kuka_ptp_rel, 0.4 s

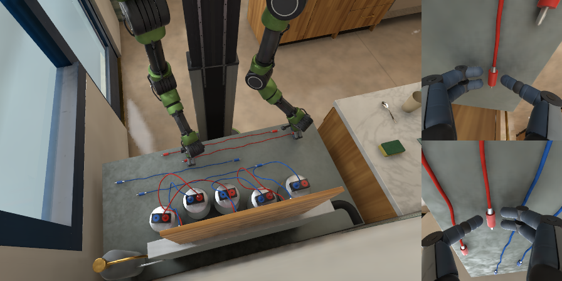R joints -21 -15 73 -3 -94 13, 230 -199 12, 12 -17 -98, 97 22 8, 27, tips 0 -22 130, 12 22 131, -12 21 131. L joints 55 -12 70 -33 -79 -33, 156 447 11, 5 19 -98, -99 -9 -7, 27, tips 0 23 130, 12 -22 130, -12 -21 130. Torso joints 821. Base. Camera 764 -106 1250, -46 4 -89, 14 99 -3

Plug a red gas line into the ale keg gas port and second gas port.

R: PTP_REL {A1 -0.24, A2 0.75, A3 -1.87, A4 0.13, A5 1.05, A6 0.26}
R: GRIP(26.1)
L: PTP_REL {A1 -0.06, A2 0.90, A3 -2.08, A4 -0.13, A5 0.90, A6 0.69}
L: GRIP(26.4)
